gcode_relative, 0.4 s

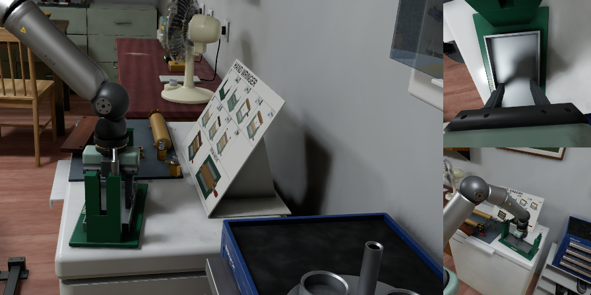R 505 -262 32, 1 0 -100, 99 -15 1, 54. Base. Camera 489 -1316 563, 21 91 -36, 98 -21 6

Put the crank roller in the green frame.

G91 G1 X0.0 Y4.3 Z43.8 A0.0 B0.1 C0.3 S52.0
